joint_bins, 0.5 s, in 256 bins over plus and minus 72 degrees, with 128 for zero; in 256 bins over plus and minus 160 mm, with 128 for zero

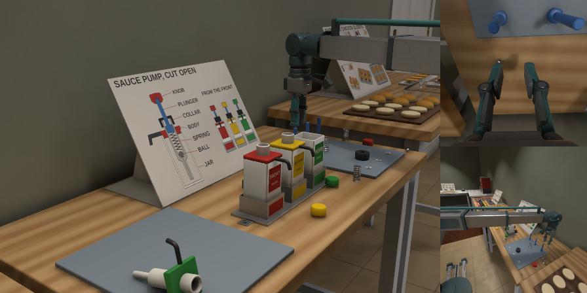R joints 19 89 212 209 0 -90 -19, 880 -293 73, 0 0 -100, 1 100 0, 30. Torso joints 639. Base. Camera 225 993 425, 57 -77 -29, -80 -59 -1

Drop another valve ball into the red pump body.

129 125 133 133 128 131 127 80 128 128 128 128
